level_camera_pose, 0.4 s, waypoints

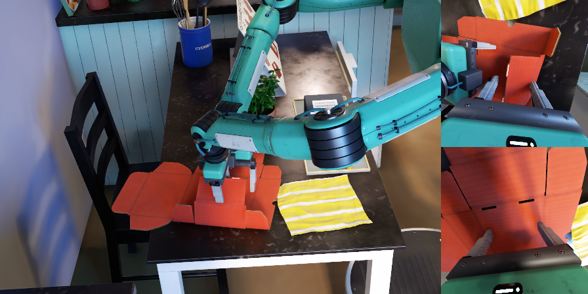R -47 1027 1328, -4 99 -16, 98 0 -22, 100. L -71 952 1231, 5 97 22, -21 22 -95, 71. Base. Camera 1043, -4 56 83, 100 8 0
R488757582496599484598500478100 L482738558505597522479522405071 B500500500

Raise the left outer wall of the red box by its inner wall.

R488752582497599484596499472100 L480723551502600507477507403070
